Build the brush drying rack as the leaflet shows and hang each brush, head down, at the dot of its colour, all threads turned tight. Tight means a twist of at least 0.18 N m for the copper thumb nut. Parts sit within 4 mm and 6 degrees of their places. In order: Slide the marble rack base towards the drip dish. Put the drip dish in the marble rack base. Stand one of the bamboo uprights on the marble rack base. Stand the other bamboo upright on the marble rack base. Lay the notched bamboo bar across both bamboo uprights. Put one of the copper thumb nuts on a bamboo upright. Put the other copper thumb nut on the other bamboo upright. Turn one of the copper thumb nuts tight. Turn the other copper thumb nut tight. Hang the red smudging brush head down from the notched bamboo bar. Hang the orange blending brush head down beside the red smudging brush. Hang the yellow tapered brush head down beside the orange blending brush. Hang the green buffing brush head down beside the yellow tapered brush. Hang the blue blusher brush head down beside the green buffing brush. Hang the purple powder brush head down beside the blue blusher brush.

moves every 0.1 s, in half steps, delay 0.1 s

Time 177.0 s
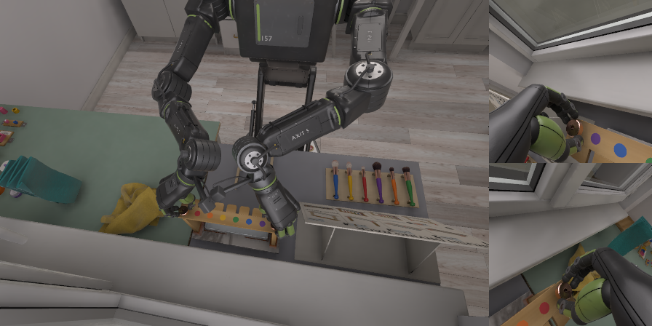C560 R444663308500600499405500468024t516526625i524566626m506565625r490543556l478542551e438633385 L505665295499600499441500581023t515472624i524434625m506434625r490460566l479460559e558609355

R503500504500428500500t500497500r500500504l500498505 L504498501500552500500t500499500i499500500m501500500e551490490
R504498501500420500500i500502500r500499505l500499504e438502542 L502498500500570500500t500494498i499501499m500501499r500500499
R503498504500414500500r500499503 L502500500500584500500t500488497i499504499m500504498r500500497l500500497
R501498504498414500500t499501500r500497504l500500502 L502500502500588502500t500486496i500506498m500507497
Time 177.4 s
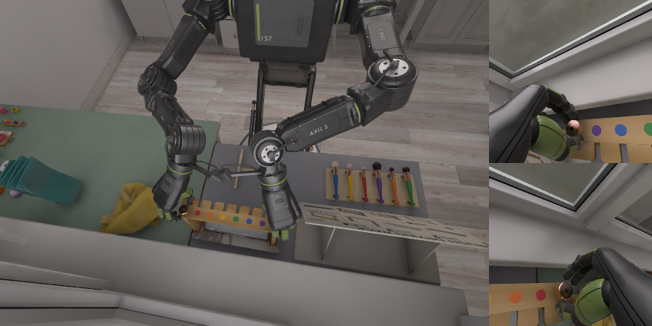C560 R444663308500600500444500417034t516522624i524571626m506571625r490542561l478540555e422635395 L505665295500600499489501599020t516471624i523436625m506435625r490460565l479460559e573607353

R500500502498414498500 L502500502502590502500r500500497
R500498502500416498500r500499503 L502500502502588500500t499487496i499506498m500509497r500500497l501499498
R500498502500420500500r500500502l500500502 L502500500500584500500i499505499r500500497l501499498e539510502
R500498500498426500500r500500502 L502498500500578502500r500500497l501499498e525506502
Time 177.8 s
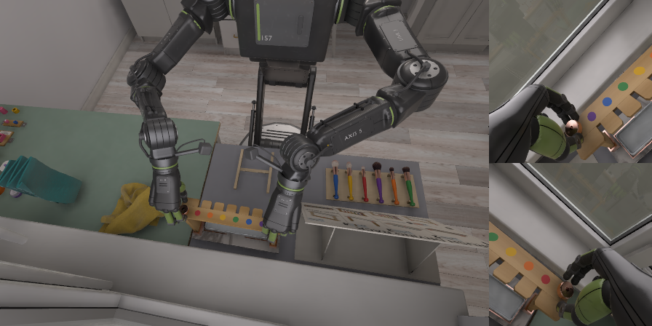C560 R444664308500600500497500400033t515523625i524571626m506571625r490540564l478540557e415635401 L505665295500600500546500589019t516470624i524437625m506435625r490460562l479460556e583609353

R500496500498430500500r500500502 L502498502500574502500r500500497l500500498
R498498502500430500500l501499502 L502500502500574502500
R500498502500430500500 L500500502500574502500t498489497i499503499m500507497r500499497l500500498
R500500502500430500500 L500498502500576500500t498488497i499504499m500508497l500499498
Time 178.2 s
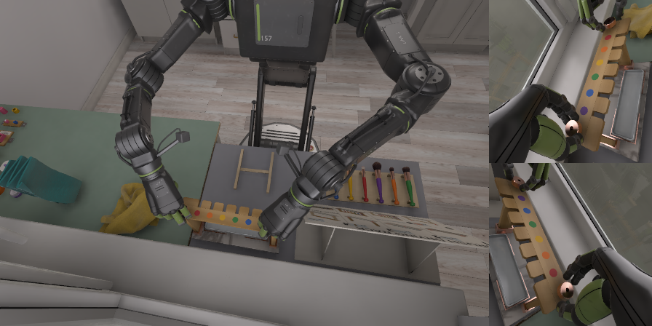C560 R443664308500600500549499413033t515523625i524571626m506571625r490540566l478539559e414633401 L505665295500600500586501551019t516470624i524438625m506435625r490460559l479459553e587613353

R502500502500428500500 L502498502500578500500t499487496
R503498504498450500500 L500498502498572500500r500499499l500499499
L500498502498562500500t499487496
R501498504500496502500 L501498504498542500500
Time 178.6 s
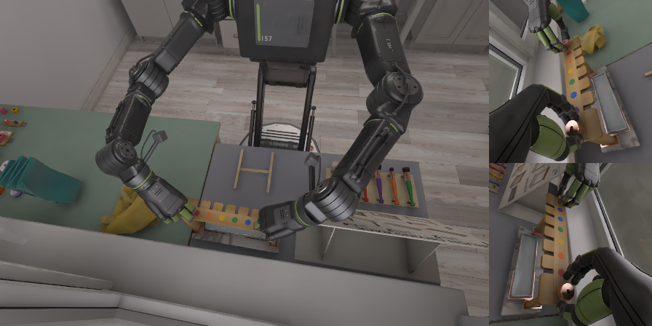C560 R444664308501600499580499440033t515523625i524571626m506571625r490540566l479539560e420630394 L505665294499600500600501500019t516470624i523437625m507435625r490459557l478458551e575618353

Lt498487496m499508497r499499499
hold
Lt497491498i500502499m500506498r500499499
Rt500502500i500498500m500499500 L505498503t498492498
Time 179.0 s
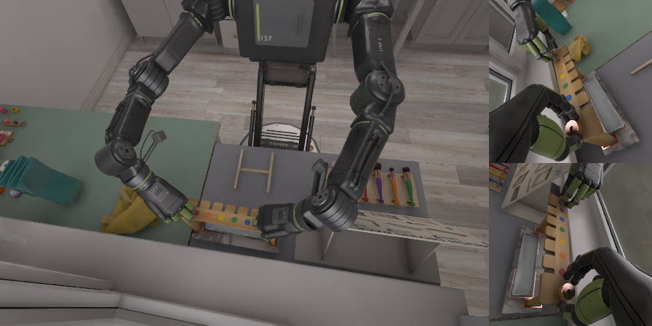C560 R443664308501600500581499441033t515523625i524571626m506571625r490540566l479539560e421630394 L505665295499600500599501487019t516470624i523437625m506435625r490458556l478458551e566617353

R502496500t500506500i500494500m500490500 L505496503t499496499i500501500m500503499
R502496498 Lt501500500i499500500m499500500
Rt500505500i500494500m500495500 L503494504500492500500t500502500i500498500m499498500r499500500
Rt500501500i500498500 L503494504500476500500t500504500i500496500m500496500
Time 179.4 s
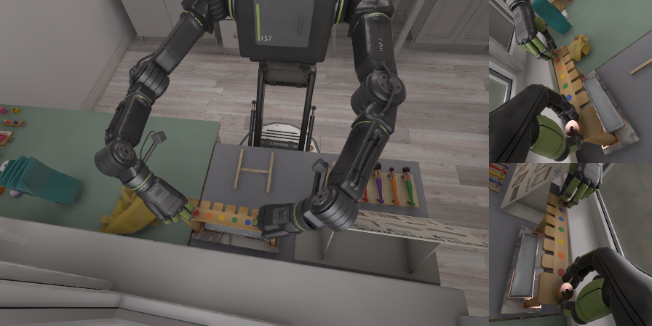C560 R443664308501600499581499441022t515527625i524565626m506564626r490540566l479539560e421630393 L505665294499600500599500490022t516472624i523436625m506434626r490457556l478458551e567617353

R502496502500510502500t501507498i499497499m500498499r500501499l500500499 L505496505500458500500t499505500i500493500m500495500r500502502l500501502e566498496
R502496502500524500500t501512496i499495498m500495497r500500497l501500497 L505500505500444500500t499505500r500501504l501502503
R503496504498542500500t501510497i499496498m500495498 L503498506500434500500t499503500m500498500r501503505l501502506
R503496504498558500500t501510498i499494499m500494498r500500497l501500497 L501498506500428500500r500501506l500500504
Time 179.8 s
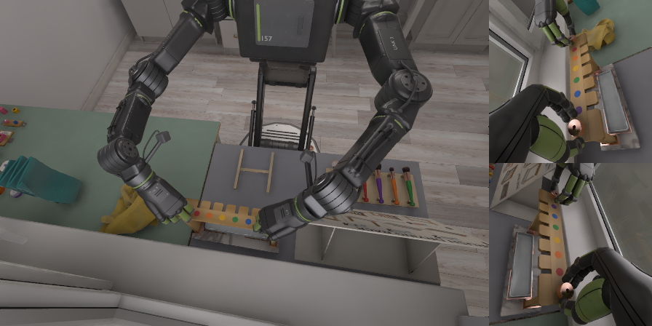C560 R444664307500600500569500427020t515529624i524564625m506564625r490540564l479539558e418632397 L505664294500600499596500528033t515477624i523429625m506429626r490459560l479460554e582615353

R503496504500566500500r500500497l501500497 L501498506500426502500m501500500l500500503
R505496503500570498500r500500497 L503498504500426502500r500499503l500500502
R504496501500574498500r500500497l500500498 L503498504500424502500r500500502e500480498
R504498501500580498500t502511497r500500497l500500498 L502498502500422500500r500500502
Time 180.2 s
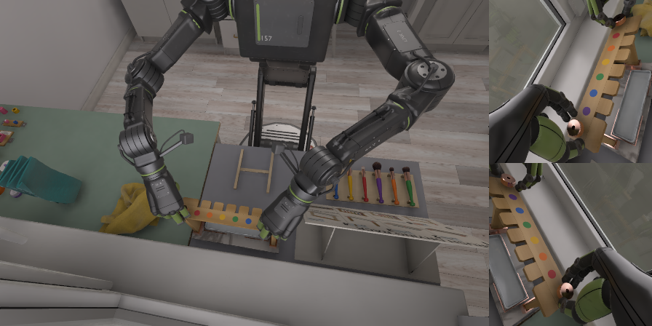C560 R444664308500600499524499403020t514528624i524564626m506563625r491540561l480539555e414634401 L506664295500600499567501574033t515478624i523429625m507429626r490460564l478460558e588610353

R504498501500584500500i499495498l500500498e512498488 L502498502500418500500l500500501
R504496501500586500500t502512497m500494498r499501497l500501498 L500496502500414500500
R502496500500588500500t502513496i499494498m500493497 L500496502500412500500
R502498500500590500500t502515496i499493498 L502498502500410500500l501501501
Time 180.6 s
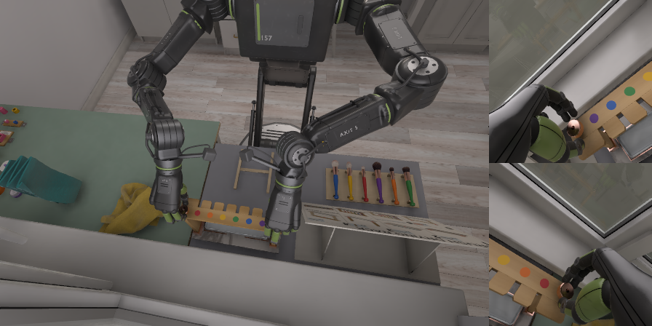C560 R444664308500600499468499405020t515529624i524564625m506563625r490540558l479540552e417634399 L506664295500600500519500598033t515478624i523429625m507429626r490460566l478460559e582607353

R502496502500592500500r500501499l500501499 L502498502498410500500
R502496502500590500500t502514496 L502500502500412500500
R500496502500590500500r500502499l500501499e573482448 L503500504500414500500
R501496504502580500500 L503498504500442500500
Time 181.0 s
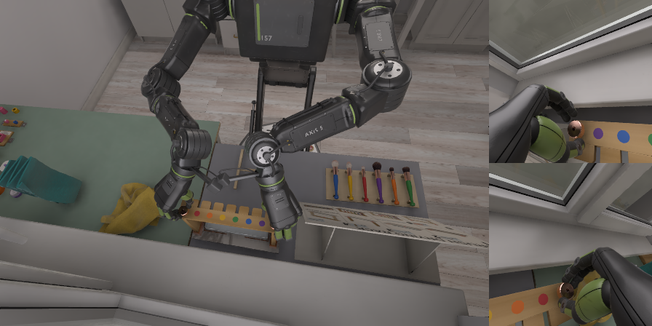C560 R444664307500600498416499446020t515529624i524564625m506563625r490541557l478541551e429634390 L506665295499600499454500589033t515478624i523429625m507429626r490460566l479461560e566608353

R501496504502566500500 L501496504500478500500
R503496504500540500500t502510498i499495499m499494498r500501499l500501500 L503498504
R505496503500516502500
Rm500495498
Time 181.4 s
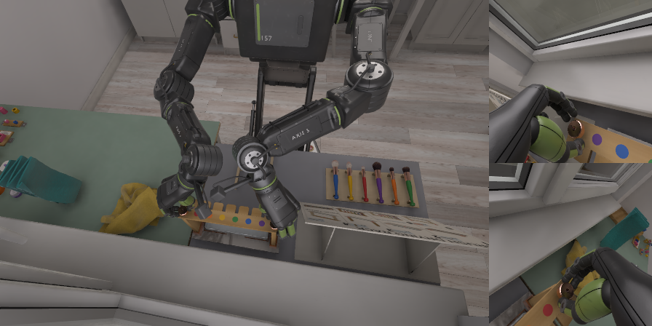C560 R444664307500600499401500483020t515529624i524564626m506563625r490543556l478542551e440631383 L506665295499600499439500579033t515478624i523429625m507429626r490460566l479461560e558609354

hold
hold
hold
Rt500506498i500497499m500497499 Lt500491500i500509500m500506500
R500494502500496500500t500501500i500499500m500499500 L500498502t500490500i500510500
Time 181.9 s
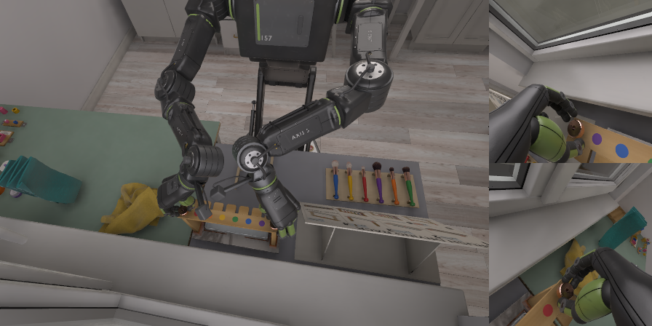C560 R444664308500600499401499484020t515529625i524564626m506563625r490543556l478542551e441631383 L506665295499600499439500580033t515477624i523429625m507429626r490460566l479461560e558609354

R501494504500484500500t500498500i500502500m500502500 Lt500495500i500504500m500506500
R503496504500468500500t500496500i500504500m500504500 L500498502500502500500t500501500m500506500
R503498504500452500500t500494500i500507500m500507500r500499501l500499501 L503498504500514500500t501495499i500503499m500502499l500500499
R501498504500440500500t500496500m500506500r500499502 L503500504500532500500t501489497i499506499m499504498r500500497l500500497e529492493
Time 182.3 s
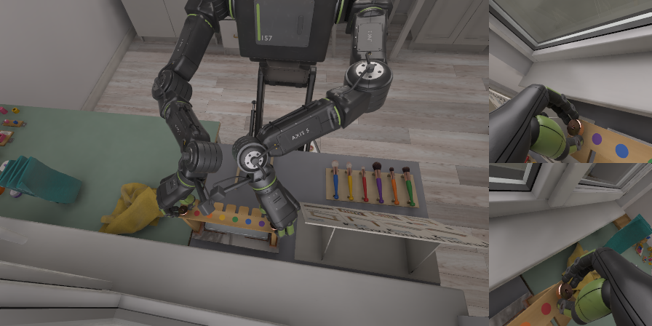C560 R444663308500600499406499467026t515525625i524567626m506566625r490543556l478542551e435633386 L505665295499600499441500581023t515473625i524435625m507436626r490460566l479461560e559609354

R501498504500428500500i500503500r500498506l500499504e439508538 L502500500500554500500t501490497i500504499m500501498l501500497
R503500504500418500500r500499504l501497505 L502498500500572500500t500490498i499504499m500503499r500500497
R502498502500414498500r500499503l501498506 L502498502502582500500t500490497i499506498m500504498r500500497l501499497
R502498502500414498500r500498503 L502500502502588500500t500489497
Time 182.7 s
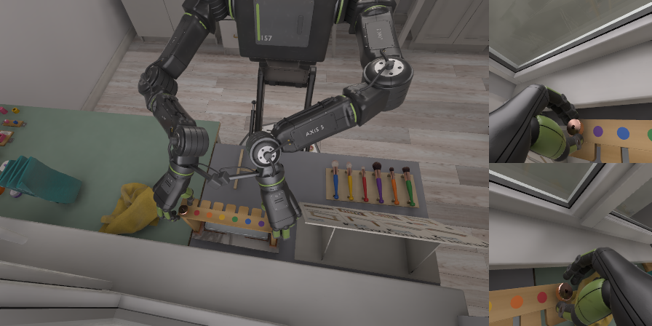C560 R443664308499600499438499422034t515522625i524571626m506571625r490541561l478539555e422634395 L505665295500600499481501598020t516471624i524435625m506436625r490460563l479461557e573607353

R500496502500414500500r500498503l500501503 L502500502500590502500t500488496i499507498m500505498r500500497
R501498504500416500500t500501500r500499503l500500502e478500517 L502500502500590502500t500487496i499507498r500500497l500500498e557510503
R500500502498422498500e476492518 L502500502500584502500l500500498
R498500502498426498500r500501501 L502500500500578502500r500499497l500500498e522510501
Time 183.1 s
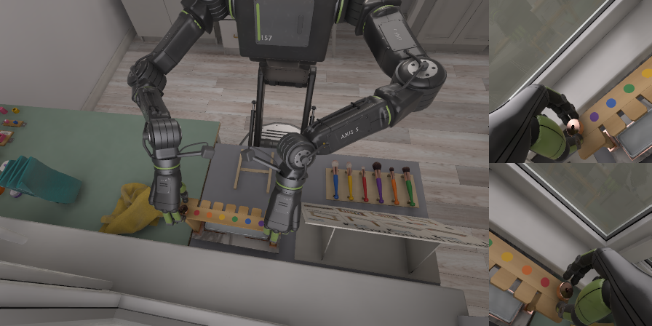C560 R444663308499600500489500401034t515522625i524571626m506571625r490539564l478539559e416635400 L505665295500600500539500592020t515471624i524436625m506436625r490460560l479460554e584609353

R496498503500428500500r500501501 L500498502500574500500l500499498
R498496500500430500500r500501501 L500498502500574500500
R502498502498430500500 L500500502500574500500
R500498502498428500500r500500501 L502498502500576500500t500491498i499505499m500503499r499499499l500499499
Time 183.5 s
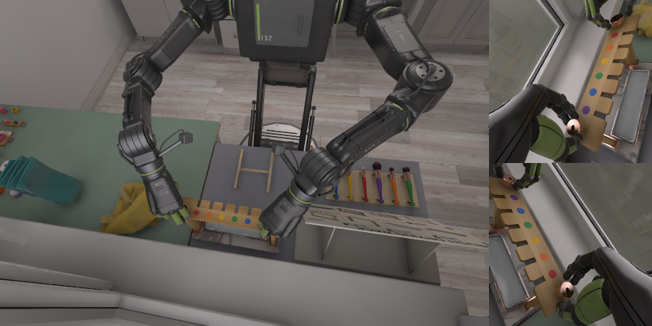C560 R443664308500600500543500410033t515523625i524571626m506571625r490540565l478539560e414632401 L505665295500600500582500557019t515470624i524436625m506436625r490459557l479459552e587612353

R501500504500428502500 L502498502500578500500t500489498i499506499m500504499
R503498504500450502500 L500498502500572500500t500488496i499507498r499498499
R503498504500480500500 L501498504500562500500t500487496m500505498
L501498506498542500500
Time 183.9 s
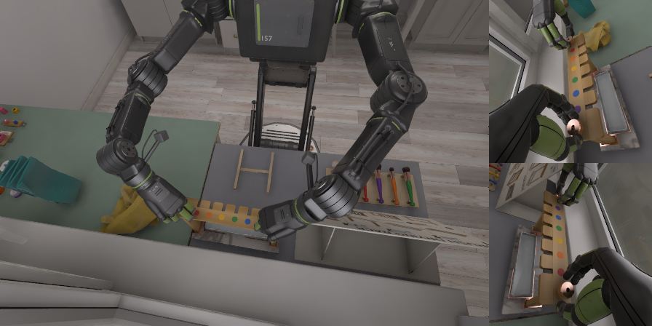C560 R444664308500600500579500439033t515523625i524571626m506571625r490540566l478539560e420629394 L505665294500600500600500506020t515471624i523436625m507436625r490458556l478458551e575617353

L501496506498518500500
Lt500489497i499506498m500504498
Lt500491498i499505499m500503499
hold
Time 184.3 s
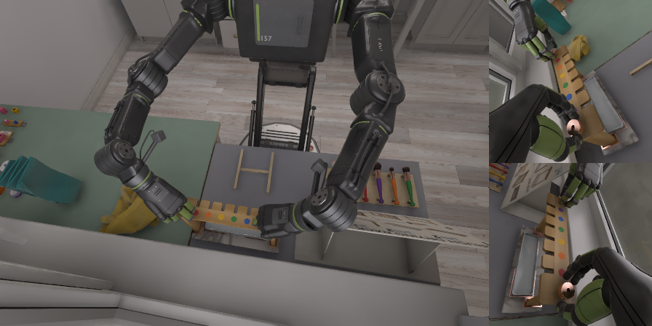C560 R443664308501600500581499441033t515523625i524571626m506571625r490540566l478539560e420629394 L505665295500600500599500487020t515470624i524436625m507436625r490457556l478458551e566617353

hold
Lt500491498
L503498508
hold
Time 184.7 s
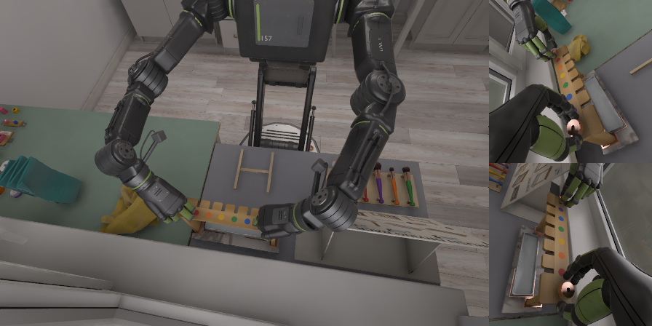C560 R443664308500600500580499441033t515523625i524571626m506571625r490540566l478539560e420629394 L505665295500600500599500487020t515471624i523436625m507435625r490457556l478458551e566617353

hold
hold
Rt500502500i500497500m500498500 L503496504
R504496499t500506500i500493500m500495500 Lt500496499i500503499m500501499
R506496497m500495500 L503494504500498500500t500501500i500499500m500499500
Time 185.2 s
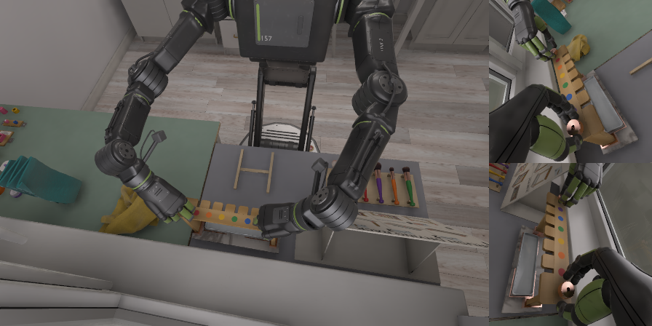C560 R443664308500600500580499441032t515523625i524571626m506571625r490540566l478539560e420629394 L505665295500600500599500487020t515471624i523436625m507435625r490457556l478458551e567617353

Rt500505500i500493500m500495500 L503494506500486500500t500502500i500497500m500498500
R503498504498502502500m500495500 L503494506500470500500t500504500i500495500m500496500e550498496
R503498504498514502500t500502499i499497499m500499499 L505498505500452500500t500505500i500494500m500495500r500501502l500501502
R503498504500530500500t500507498i499496498m500498499r500500499l501500499 L505498505500440500500i500496500r500501504l500501503
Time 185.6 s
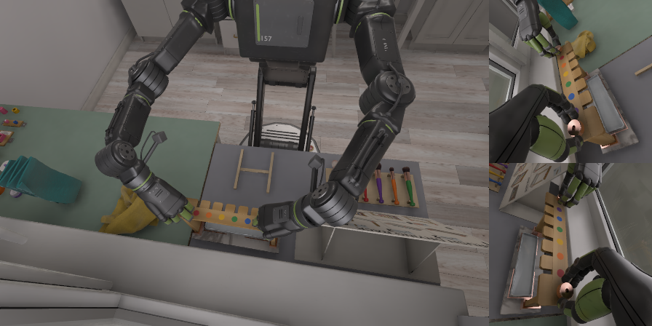C560 R444664308500600499579500439022t515527625i524564626m506564626r490540566l478539560e420630395 L505664295500600500600500503027t514474624i524432625m507432625r490457556l478458551e577616353

R502496502500548498500t501512496i499495498m500497498r500500497l501500497 L503500504500432502500r501503505l501503504
R502496502500562498500t502514496i499494498m500495498 L500498502498426502500r500501506l501502505
R502496502500570498500t503510498m500496499r500500497 L501498504500424500500l500500503
R503496504500572498500r500500497l501501497 L501498506500426500500t501500500r500499503l500500503
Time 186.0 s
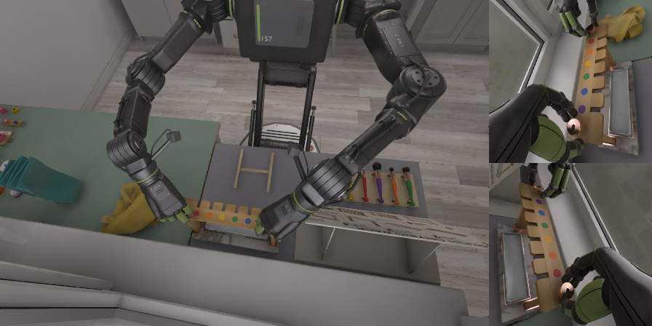C560 R444664308500600500550500414020t514530624i524564625m507564625r490540563l479539557e415633400 L505664295500600499585500552033t514477624i524429625m507429625r490460562l479461556e587611353

R505496503500576500500e495498507 L501498504500424500500r500500502e492486499
R504496501500580500500t503511497i499493498m499495498r500500497 L502498502500420502500r500500502l501501502
R504496499500584500500r500500497l500500498 L502498500500416502500l501500502
R504498499500588500500t503513497l500500498 L502498500500414500500r500500501
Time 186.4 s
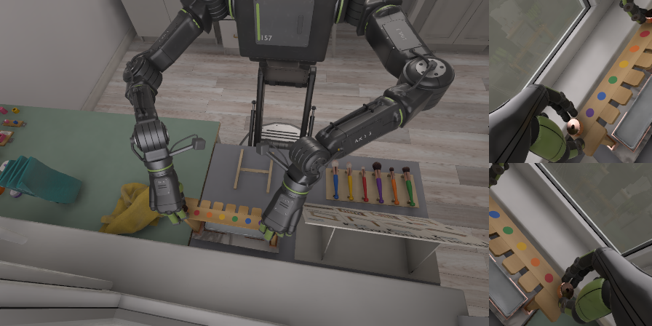C560 R444664308500600499494499400019t515529624i524563625m506564625r491540560l479540554e415633400 L505665295500600500543500590033t515477624i524429625m507429625r490460565l479461559e584608353

R502496500500590500500t503514496i498492498m500495498r499501498l500500498 L502496500500412498500e431488498
R500496502500590500500l500501498 L502498500498412498500
R500496502500590500500r499501499e561492450 L500496502498412500500
R502496502500590500500r500501499l500501499 L501498504500412500500
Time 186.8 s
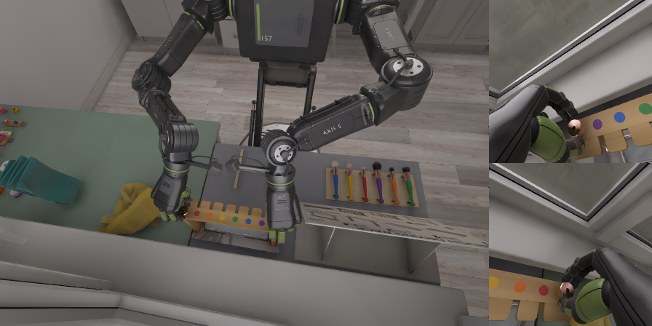C560 R444664307500600499434499425019t515530624i524564626m506564625r490541558l479540552e425633392 L505665295500600499480501598033t515477624i524429625m507429625r490460566l479461560e569607353

R502496502500586500500r500501499l500501499 L503498504500422500500
R503498504502574500500 L503500504500454500500
R503496506502556500500
R503496506500530500500t503510498i499493498m500496499r500502499
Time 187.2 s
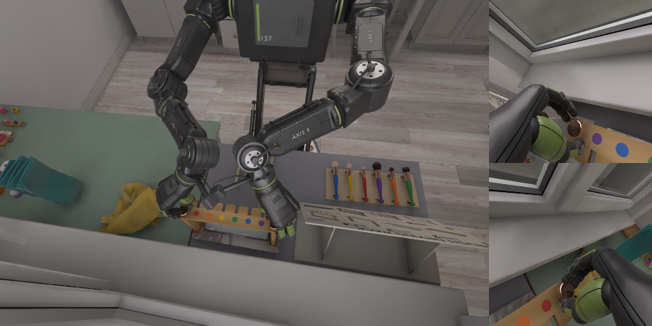C560 R444664307500600499405500470019t515530624i524564626m506564625r490541557l478541551e437632385 L505665295500600499440500580033t515477624i524429625m507429625r490460566l479461560e558609355

R503496504500510502500t503509498m500497499
hold
hold
hold
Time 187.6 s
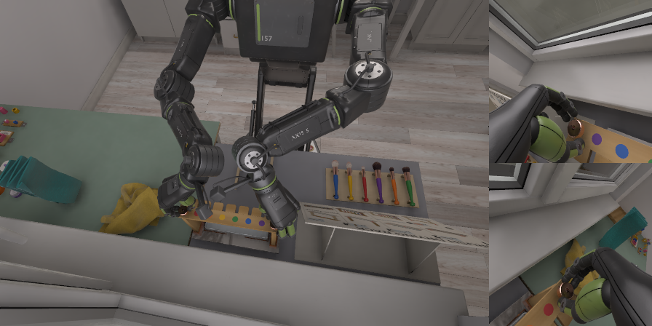C560 R444664308500600499401499483020t515529624i524564626m506564625r490543556l478542551e441631383 L506665295500600499439500579033t515477624i524429625m507429625r490460566l479461560e557609355

hold
L502498502
L500498500
hold
hold
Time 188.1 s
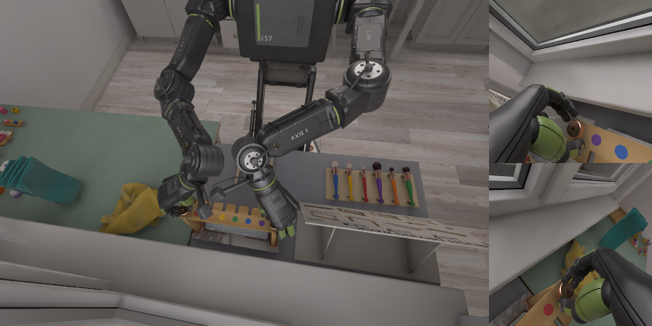C560 R444664308500600499401499483020t515529624i524564626m506564625r490543556l478542551e441631383 L505665295500600499439500579033t515477624i524429625m507429625r490460566l479461560e557609355

hold
Rt501506498i499496499m500498499 L505498503t500492500i500505500m500508500
R500494502500498500500t500501500i500499500m500499500 Lt500490500m500510500
R501494504500484500500t500498500i500502500m500502500 L503498504t500496500i500505500m500505500
R503494504500468500500t500497500i500504500m500504500 L503498504500502500500t500501500i500506500
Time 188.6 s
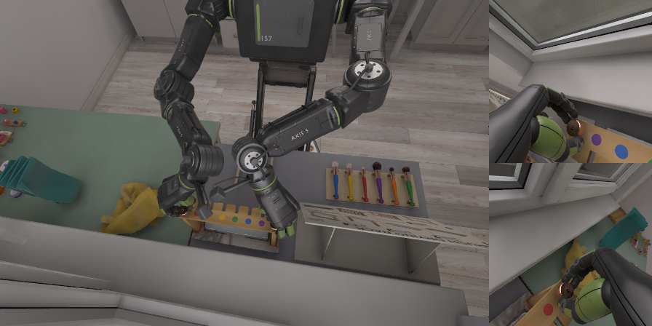C560 R444664307500600499402500481021t515528625i524564626m506564625r490543556l478542551e439631383 L506665295500600499439500579023t515472625i524433626m507435626r490460566l479461560e557609355

R501498504500452500500t500494500i500507500m500507500r500499501l500500501e455506523 L501498504500516500500i500505500
R501500504500440500500i500506500m500505500r500498504l500499503 L503498504500532500500t500493498i500502499m499504499l500500499
R503500504500428500500t500497500r500499503l501497504 L504498501500552500500t501487497i499501499m499506498r500500497l500500497e555488492
R502498502500420500500i499500500r500499506l501498505 L502498502500570500500i499501499
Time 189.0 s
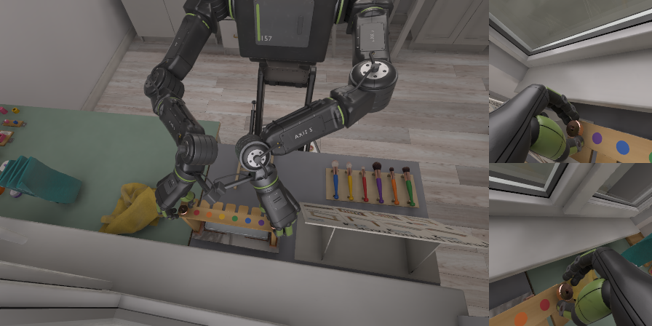C560 R444664308499600499417499445033t515523625i524571626m506571625r490542558l478541552e428633390 L505665295500600500454500589021t515472624i524437625m506436625r490460566l479461559e565608353

R503498504500416500500l500499503 L502498502500582500500i499503499r500500497
R503498504500414498500r500500502l500500502e448496542 L502498502500588502500t499489497i499505498m500507498r500500497l501499497
R500498502500414498500r500500502l500500502 L502500502502590502500t498487496i499506498
R498498502500416500500r500500502 L502500502502590502500m500507497r500500497
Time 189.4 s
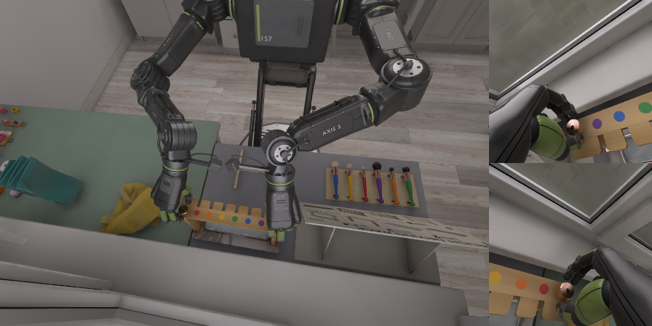C560 R444664308500600500466499406033t515522624i523571626m506571625r490541562l478539556e416633399 L505665295500600500514500599019t517470624i523436625m506436625r490460561l479460555e581608353

R498500502500422500500 L502500502500584502500r500499497l500500498e541512502
R498498500498426498500r500500502l500500502 L502498502500578502500l500500498
R500496500498430498500 L502498502500576502500r500499497l500500498
R500500502500432500500r500499501 L500498502500574502500
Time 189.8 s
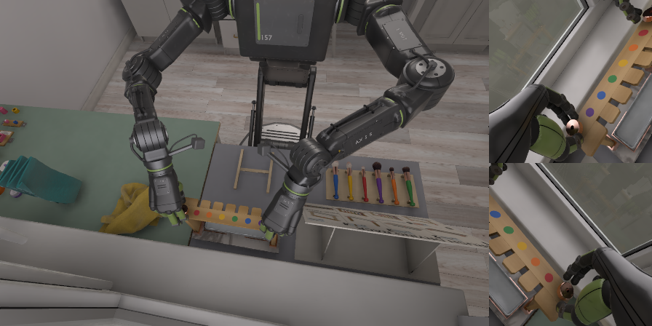C560 R443664308500600499524499403033t515522624i523571626m506571625r490541565l478539559e413632402 L505665295500600500569500572019t516470624i523436625m506436625r490459558l479460553e587611353

R500498502500430502500r500499501 L500498502498574500500
R501498504500428502500l501500500 L500498502498576500500t498489497i500504499m500506498r499499499l500499499
R501498504498428500500 L502498502500578500500t497491497
R501498504498450500500 L500498502500574500500l500499499
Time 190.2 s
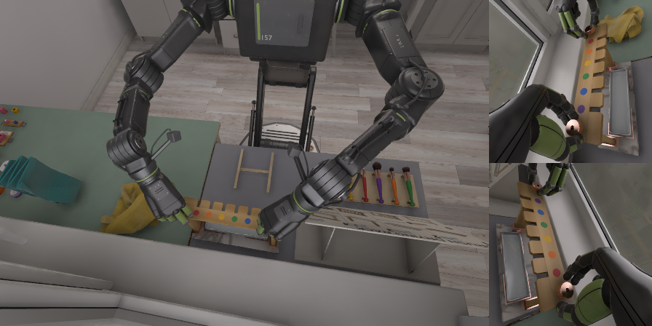C560 R443664308500600500565500424033t515522624i523571626m506571625r490540566l478539559e416630398 L505665295500600500595500532019t516470624i523436625m506436625r490458557l479460552e583616353

L501498504498564500500r500499499
R501496504500496502500 L501496506498540500500t498491498i500503499m501505498
L503496506500516500500
hold
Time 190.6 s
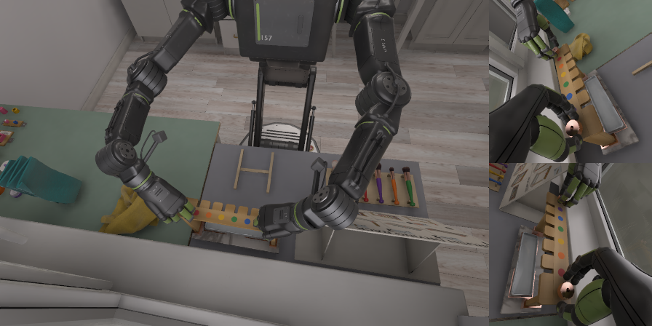C560 R443664308500600499580499440033t515522624i523571626m506571625r490540566l479539559e420629394 L505665295499600500599501487020t514471624i524437625m506436625r490457556l478459551e567617353

R504498501 Li499502500
hold
hold
hold
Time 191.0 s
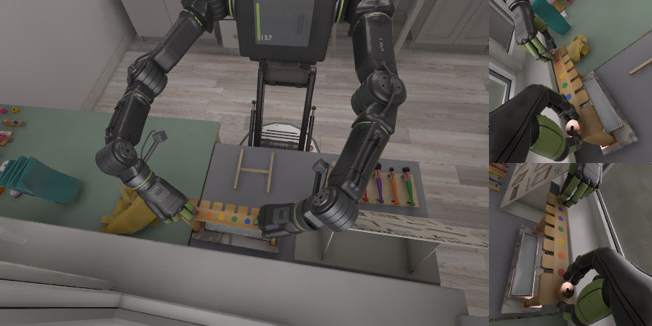C560 R443664308500600499580500440033t515522624i523571626m506571625r490540566l479539559e420629394 L505665295499600500599501487020t514471624i523436625m507435625r490457556l478459551e566617353

L503496508
Lt500491498
hold
hold
R502498502t500504500i500495499m500497500 Lt500492498
